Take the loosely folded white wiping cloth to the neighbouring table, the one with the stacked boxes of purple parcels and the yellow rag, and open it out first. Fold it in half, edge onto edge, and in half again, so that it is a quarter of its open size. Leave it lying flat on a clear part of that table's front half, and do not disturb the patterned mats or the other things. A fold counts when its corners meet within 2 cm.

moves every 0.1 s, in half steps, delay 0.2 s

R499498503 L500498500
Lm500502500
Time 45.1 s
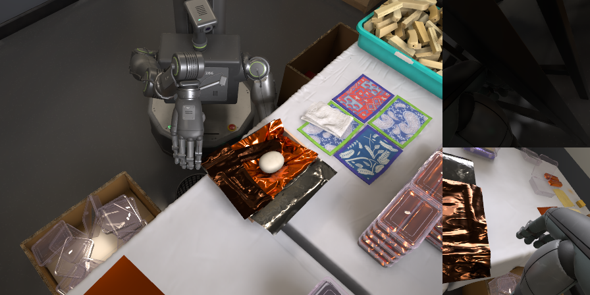C556 R484738408500600500500500400114t518487647i525624648m505625649r485625645l467623622e450747479 L548880402500600500500500600114t518513647i525376648m505376649r485375645l467377622e570883486

Li498500500m500523498r500512501l500503502
R497498503 Li495500500m500552482r500549492l502526508
Li494500499m502564454r502570465l507563495
Li495500499m503546449r503560437l509572461
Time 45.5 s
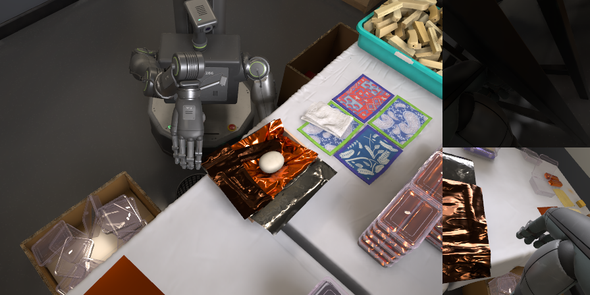C556 R484738408500600500500500400114t518487647i525624648m505625649r485625645l467623622e450747479 L548880402500600500500500600112t518513647i524376648m505390648r485383645l467379624e570883486

Lm502520464r503528448l506547446
Ll502513457
Lm500502492l499498481
Lm500500494r500500497l500498494
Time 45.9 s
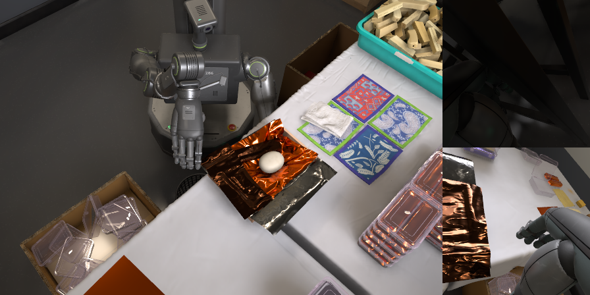C556 R484738408500600500500500400114t518487647i525624648m505625649r485625645l467623622e450747479 L548880402500600500500500600083t518513647i518376647m507448595r488453585l475456583e570883486

Ll501499497
Lr500500497l501500498
hold
Lr500500498
Ri498500500m500489500r500496501
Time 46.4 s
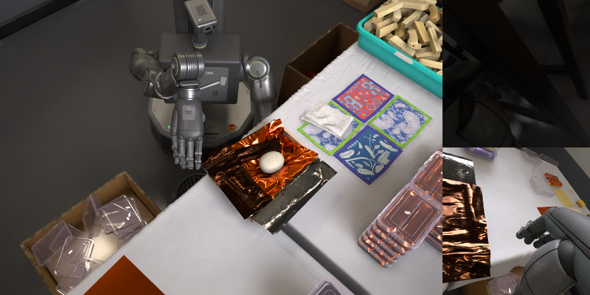C556 R484738408500600500500500400114t518487647i525624648m505625649r485625645l467623622e450747479 L548880402500600500500500600083t518513647i518376647m507448588r488453580l475453571e570883486

Ri496500500m500459491r500473498l501485506
Ri494500500m501435464r501433476l505449504
Ri495500499m502443446r503430446l509427476
Rm502470455r503456439l507442447
Rm501492479r502488459l504475449
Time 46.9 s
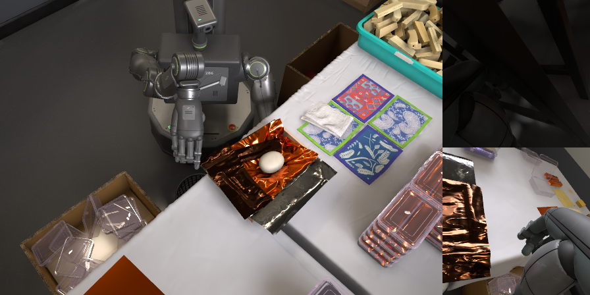C556 R484738408500600500500500400091t518487647i520624648m506568627r485573633l469587630e450747479 L548880402500600500500500600083t518513647i518376647m507448588r488453579l475453571e571883486

Rl500497474
Rm500500494r500501496l500502491
hold
Rr500500499l500501497
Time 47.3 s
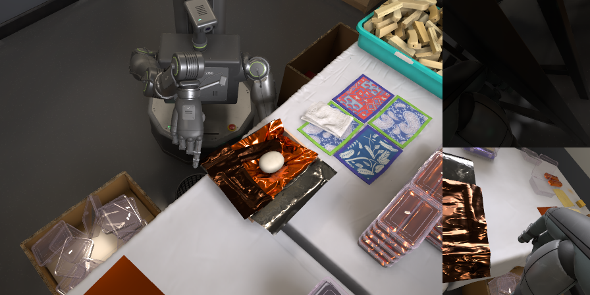C556 R484738408500600500500500400080t518487647i518619649m507552594r488547580l474545576e450747479 L548880402500600500500500600083t518513647i518376647m507448588r488453579l475453571e571883486

hold
hold
Rl501500499
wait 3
L535500518499500496500t500499501i500508502
L568508532498500494500t500495501i500511502
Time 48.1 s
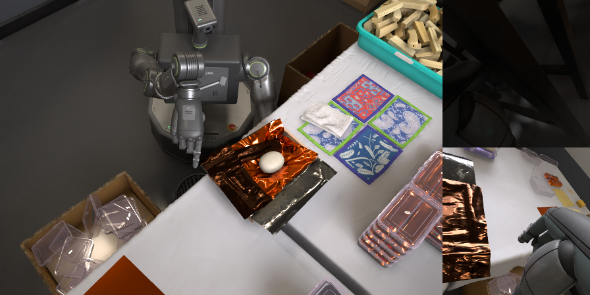C556 R484738408500600500500500400081t518487647i518619649m507552588r488548579l475546571e450747479 L548880402500600500500500600083t518513647i518376647m507448588r488453579l475453571e571883486

L583528546500502494500t500492501i500513501
L572548550504504499500t500489501i500511500
L550570553509506501500t500490501i500510500
L531586553510508505500t500494499i500510500
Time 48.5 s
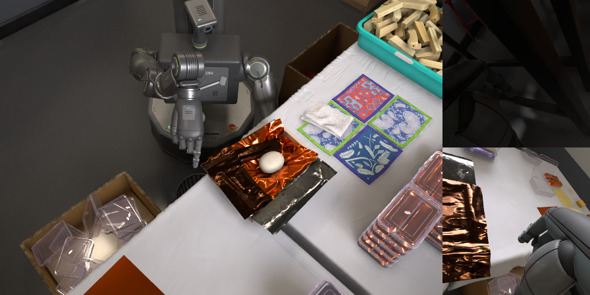C556 R484738408500600500500500400081t518487647i518619649m507552588r488548579l475546571e450747479 L556881406502600499501501600073t518509648i518387649m507448588r488453579l475453571e578884490

L517594549511510507500t500496498i500511500
L510596547509510508500t500494499i500505500
L504590543505510509500t500492500i500505500
L499584540503510509500t500490500
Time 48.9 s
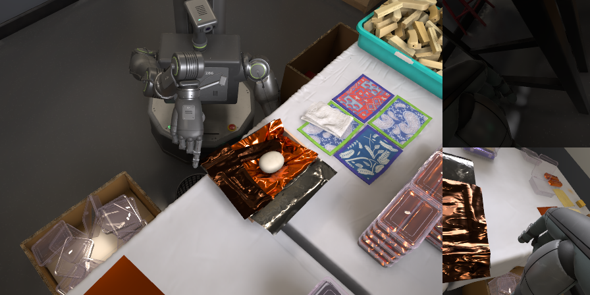C556 R484738408500600500500500400081t518487647i518619649m507552588r488548579l475546571e449747479 L562894414500600504505496600056t518498648i518401649m507448588r488453579l475453571e586890501

L493578536501510510500t500494500
L488574534499510511500t500495500
L482570529498510511500t500499500
L477566525496508514500t500493500i500507500m500500499r500499498l500500499
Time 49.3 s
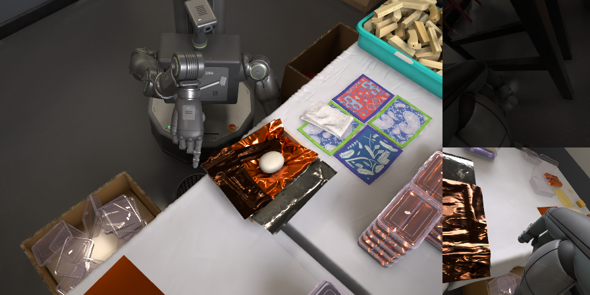C556 R484738408500600500500500400081t518487647i518619649m507552588r488548579l475546571e449747479 L562909421496600507511494599043t518488648i518405649m507448588r488453579l475453571e588897512

L473560520494508515500t500499500i499500500m501500500r500499499l500501500
L472552516494506515500t500497500i500501500l500500501
L480534511495504510500i500496500m500500501r500500501l500500501
L487518506496502506500
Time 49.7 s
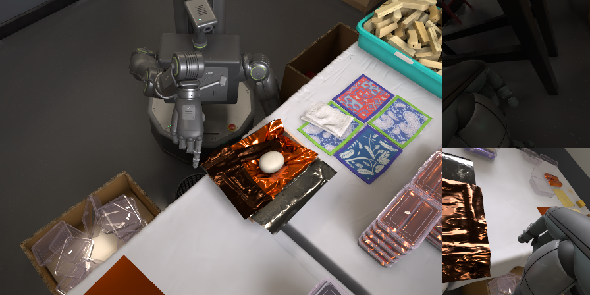C556 R484738408500600500500500400081t518487647i518619649m507552588r488548579l475546571e449747479 L559920425489599506516496599037t518484648i518409649m507448588r488452578l475453570e587903521

hold
L498500501
hold
hold
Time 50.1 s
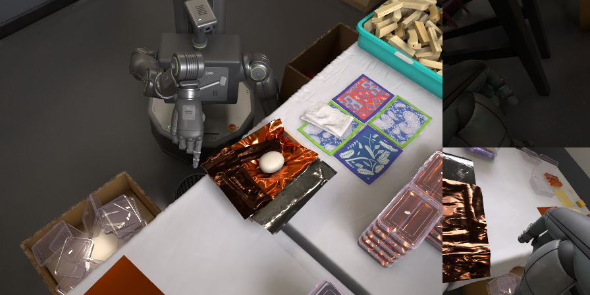C556 R484738408500600500500500400081t518487647i518619649m507552588r488548579l475546571e450747479 L556925426485599504518499598038t518483648i518406649m507448589r488452579l474454571e585905525

hold
hold
L500494500
hold
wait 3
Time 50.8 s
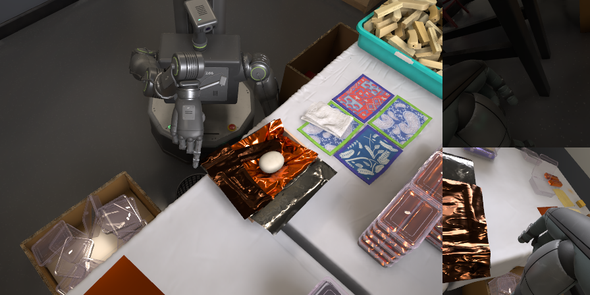C556 R484738408500600500500500400081t518487647i518619649m507552588r488548579l475546571e450747479 L556925426485599503518499598038t518483648i518405649m507448589r488452579l474454571e586905525

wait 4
R499496503 L498496501
R499488503e500492500 L498488501e497490499
R499476503e499478498 L498474501e497476499
R497460503e499464496 L500458500e499460498
R497444503e502444506 L500442500e501448496
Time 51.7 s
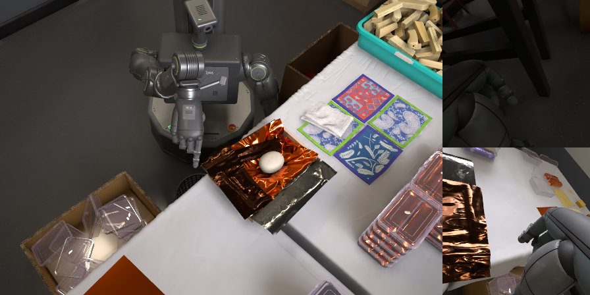C556 R484737408500600500500500400081t518487647i518619649m507552588r488548579l475546571e450747479 L556924426485599503518499598038t518483648i518405649m507448589r488452579l474454571e585905525

R499430503e504422520 L500430500e502442493
R499430503e505424515 L500430500e503440495
R499434503e503430509 L500432500e501440496
R498442501e500442500 L501440502e499442498
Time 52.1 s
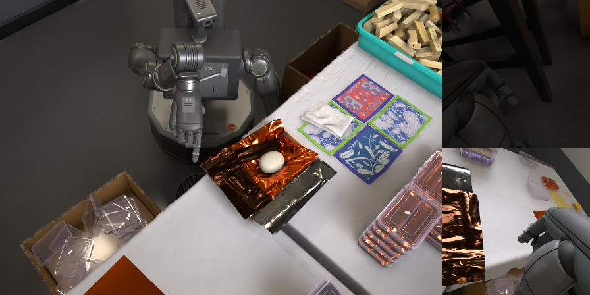C556 R484728408500600500500500400081t518487647i518619649m507552588r488548579l475546571e450738480 L556915426485599503518500598038t518483648i518405649m507448589r488452579l474454571e586898525

R498442501e500444500 L501442502e499442498
R497442503e499446498 L501442502e498444501
R497440503e501442502 L500440500e499444498
R497444503e500446500 L498442501e497444499
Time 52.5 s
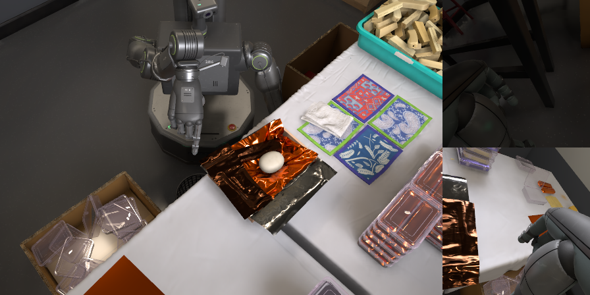C556 R484719408500600500500500400081t518487647i518619649m507552588r488548579l475546571e450727481 L556905426485599503518499598038t518483648i518405649m507448589r488452579l474454571e586888524

R499444503e500446500 L498442501e497444499
R499444503e501448497 L498444501e497444499
R499444503e501446497 L500442500e497442499
R497446503e499454492 L500446500e498444501
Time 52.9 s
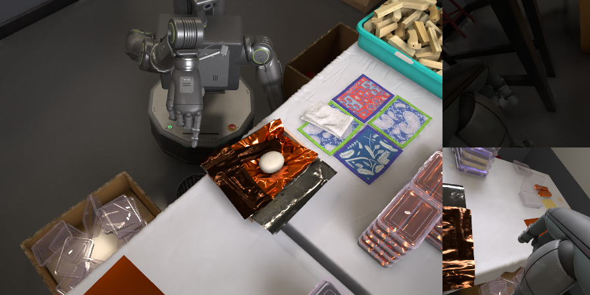C556 R484710408500600500500500400081t518487647i518619649m507552588r488548579l475546571e450718481 L556896426485599503518499598038t518483648i518405649m507448589r488452579l474454571e586879524

R497456503e496470482 L501456502e495450504
Re497484484 L501472502
hold
L498494501
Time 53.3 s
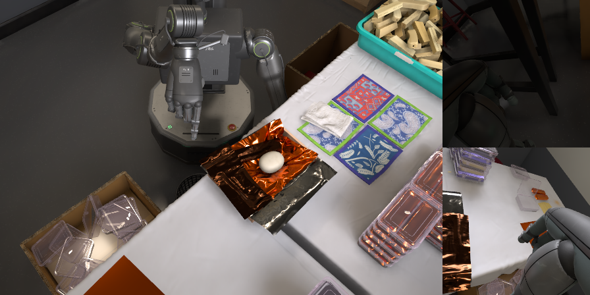C556 R484701408500600500500500400081t518487647i518619649m507552588r488548579l475546571e450710480 L556888426485599503518499598038t518483648i518405649m507448589r488452579l474454571e586870525

hold
R497496505
hold
hold
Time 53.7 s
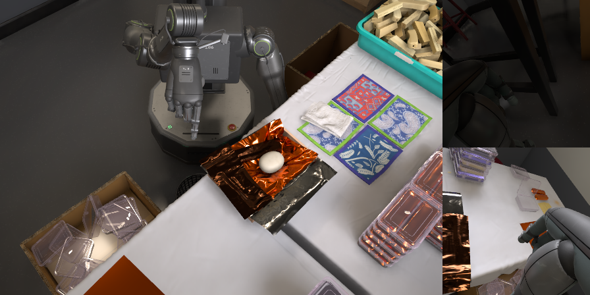C556 R484701408500600500500500400081t518487647i518619649m507552588r488548579l475546571e450710479 L556887426485599503518499598038t518483648i518405649m507448589r488452579l474454571e585868525

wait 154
L494524534506500498500t500497500i500503500
L491552566512500498500t500493500i500507500
L484572596517500501500t500490500i500510500
L480576608518500502500t500489500i500511500
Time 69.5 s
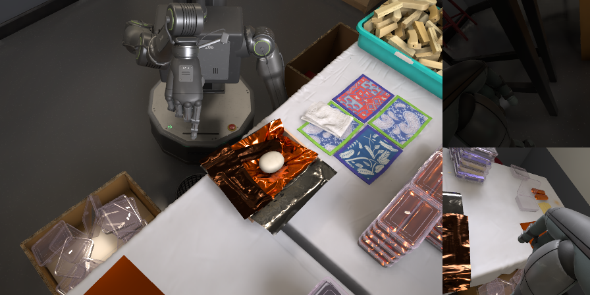C556 R484701408500600500500500400081t518487647i518619649m507552588r488548579l475546571e450710479 L555889428485599505518498598036t518482648i518407649m507448589r488452579l474454571e584870528

L473570615518502504500t500490500i500511500
L470562618516502505500t500491500i500505500
L462552620516504509500t500497500i500505500
L459542622515506512500t500497500i500504500
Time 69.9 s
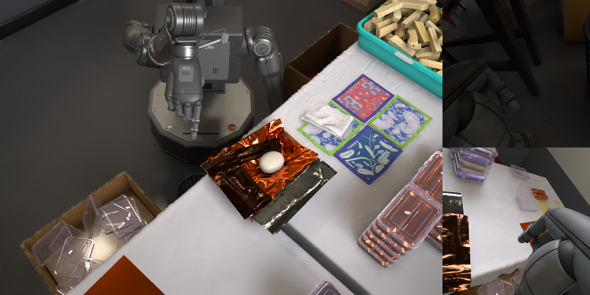C556 R484701408500600500500500400081t518487647i518619649m507552588r488548579l475546571e450710479 L553900444484598513518490598019t518471648i518418649m507448589r488452579l474454571e581875539

L452532622513508514500t500497499i500505499m500500499r500500499
L449522623512510517500t501485496i502516495m500500497r500500497l501500497
L446510622511510520500t500499500i500501500m499500500r500500499l501500500
L445498620510510522500t500495499i500505499m500500499l500500499
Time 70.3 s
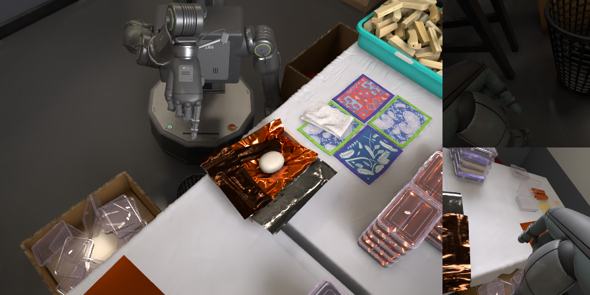C556 R484701408500600500500500400081t518487647i518619649m507552588r488548579l475546571e450710479 L545908466478595522523483596010t518464648i518425649m507448588r488452578l474454571e573880560

L449486612506510523500t499507502i498492502m500500502r500500502l500500501
L451478605504510524500i499495501
L452468596500510525500
L450460591498508526500
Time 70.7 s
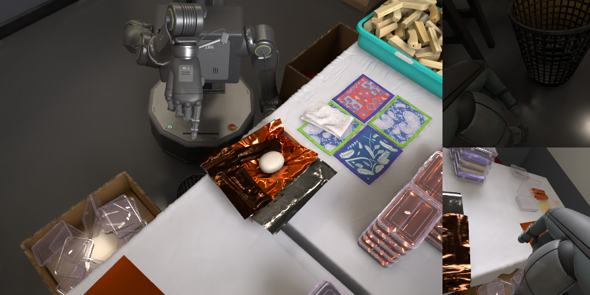C556 R484701408500600500500500400081t518487647i518619649m507552588r488548579l475546571e450710479 L537908483470592527529482594003t518460647i519430648m507448587r488452578l475454570e570881572

L448450583495508529500
L448442579494508532500
L448434572493510534500
L450430563492508532500
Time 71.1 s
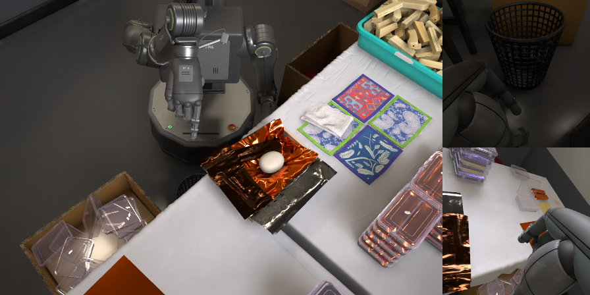C556 R484701408500600500500500400081t518487647i518619649m507552588r488548579l475546571e450710479 L528902498459587527535488593010t518464648i518425649m507448589r488452579l475454571e567880586

L464446544494506525500
L479468524
hold
hold
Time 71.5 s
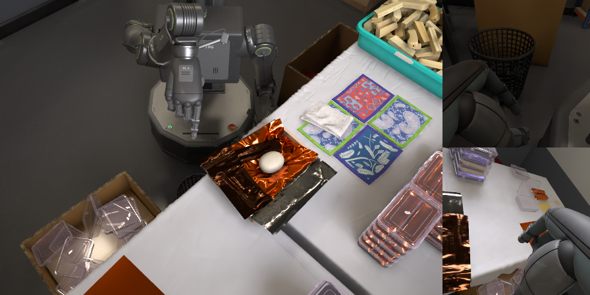C556 R484701408500600500500500400081t518487647i518619649m507552588r488548579l475546571e450710479 L520892508446580525541499591010t518464648i518425649m507448589r488452579l475454571e565878597

hold
L500498500
hold
hold
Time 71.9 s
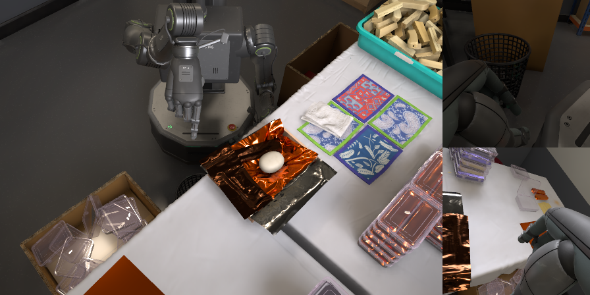C556 R484701408500600500500500400081t518487647i518619649m507552588r488548579l475546571e450710479 L518890510444579525541500591010t518464648i518425649m507448589r488452579l475454571e566878598

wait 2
R497496503 L500496500
R497490503e500494500 L500492500e499494498
R497482503e500486500 L500484500e499486498
R499474503e499476498 L498474501e499476498
R499466503e499468498 L498466501e499466498
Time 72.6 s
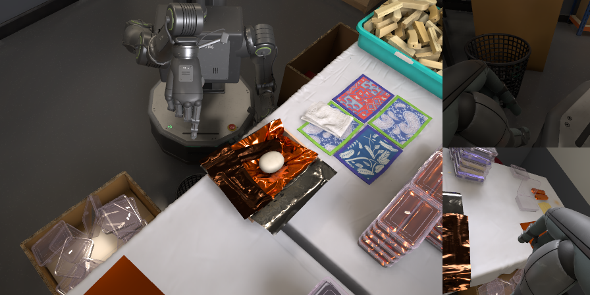C556 R484701408500600500500500400081t518487647i518619649m507552588r488548579l475546571e450709479 L519890509444579526541500591010t518464648i518425649m507448589r488452579l475454571e566877597

R498458501e499460498 L498458501e499458498
R499448503e500450500 L501448502e501450497
R497440503e502438506 L501440502e503446497
R497432503e503424516 L501432502e506446494
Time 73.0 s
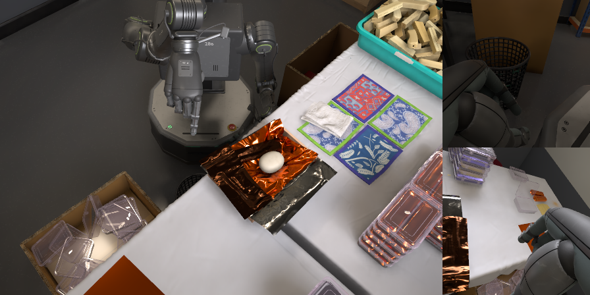C556 R484695408500600500500500400081t518487647i518619649m507552588r488548579l475546571e450703479 L518884509444579526541500591010t518464648i518425649m507448589r488452579l475454571e566871597

R497432503e503426516 L500434500e504446494
R499436503e504432511 L498436501e503446495
R498442501e501442502 L498442501e499446498
R498444501e500446500 L498444501e499444498
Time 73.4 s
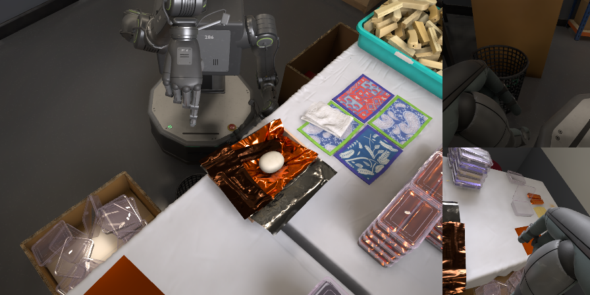C556 R484684408500600500500500400081t518487647i518619649m507552588r488548579l475546571e450691481 L519874509444579526541500591010t518464648i518425649m507448589r488452579l475454571e567862597

R497444503e499446498 L500444500e499444498
R497442503e500444500 L500442500e501444497
R497440503e501442502 L501442502e501444497
R499442503e500444500 L499442503e499444498
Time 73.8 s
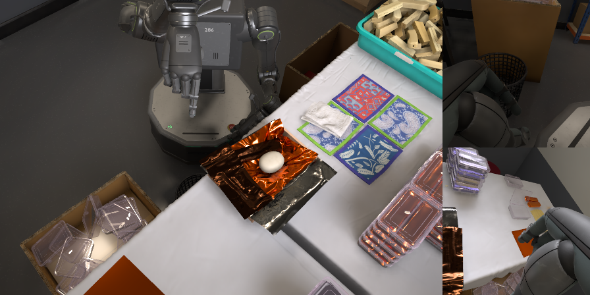C556 R484676408500600500500500400081t518487647i518619649m507552588r488548579l475546571e450684481 L518866509444579526541500591010t518464648i518425649m507448589r488452579l475454571e566855597

R499442503e501442502 L499442503e499444498
R499444503e499446498 L498444501e499444498
R497442503e501442502 L500442500e501444496
R497442503e500444500 L500442500e501444497
